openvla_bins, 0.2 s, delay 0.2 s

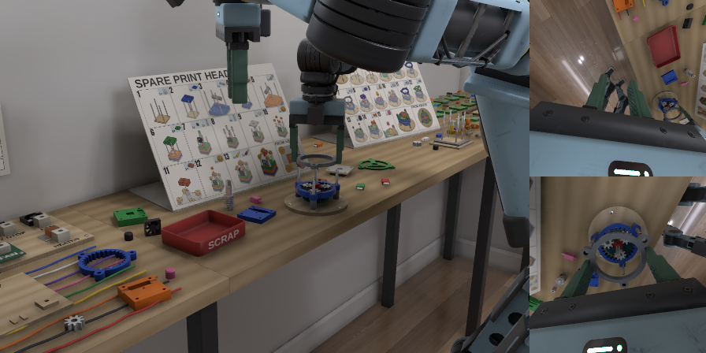R 109 -42 1193, 1 95 30, 98 5 -19, 82. L -39 -119 801, 0 95 30, -18 -30 94, 33. Base. Camera 429, 0 -95 -30

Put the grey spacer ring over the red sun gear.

128 137 131 128 129 128 168 128 128 128 128 128 128 77 128 128 128
